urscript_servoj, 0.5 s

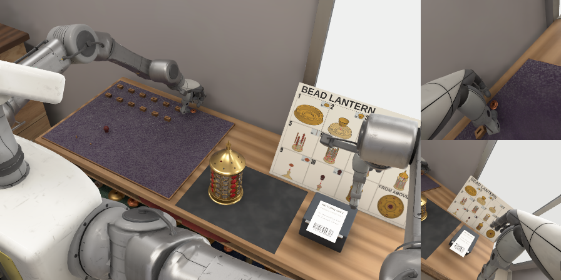R joints 62 121 -61 109 -71 51 -172, 474 -500 322, -1 0 -100, 100 0 -1, 104, tips 9 -10 133, 25 112 135, 6 113 135, -11 113 131. L joints 96 28 -147 54 -5 11 158, 839 137 21, 0 0 -100, -96 27 0, 20, tips 16 -25 122, 17 -76 123, 7 -47 81, -11 -43 71. Torso joints 679. Base. Camera -176 -509 939, 65 37 -67, 50 -86 2
servoj([1.0817, 2.1178, -1.0592, 1.8979, -1.2353, 0.8948, -3.0056]) # right
rq_move(0) # right
set_thumb([0.009, -0.010, 0.133]) # right
set_index([0.025, 0.112, 0.135]) # right
set_middle([0.006, 0.113, 0.135]) # right
set_ring([-0.011, 0.113, 0.131]) # right
servoj([1.6676, 0.4830, -2.5693, 0.9397, -0.0822, 0.1847, 2.7532]) # left
rq_move(206) # left
set_thumb([0.016, -0.025, 0.122]) # left
set_index([0.017, -0.076, 0.123]) # left
set_middle([0.007, -0.047, 0.081]) # left
set_ring([-0.011, -0.043, 0.071]) # left
set_torso([0.679])
set_base([0.000, 0.000, 0.0000])

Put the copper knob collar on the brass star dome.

set_middle([0.007, 0.113, 0.135]) # right
servoj([1.6550, 0.4722, -2.5756, 0.9293, -0.0758, 0.1787, 2.7581]) # left
rq_move(212) # left
set_thumb([0.016, -0.028, 0.122]) # left
set_index([0.018, -0.073, 0.123]) # left
set_ring([-0.011, -0.043, 0.072]) # left
set_base([0.000, 0.000, -0.0004])
